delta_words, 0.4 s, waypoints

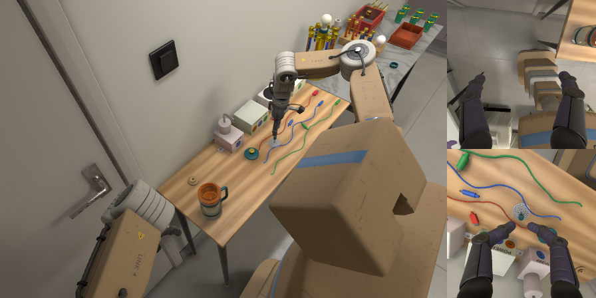R 167 894 784, 0 100 0, -32 0 -95, 20, tips 0 -18 146, 0 18 147. L -188 709 232, 0 100 0, 56 0 83, 126, tips 0 75 146, 0 -74 147. Base. Camera 985, -4 79 61, 100 5 0

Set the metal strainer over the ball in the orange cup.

R down 41 open 6t500497500i500503500 L tipaway 0 B500500500
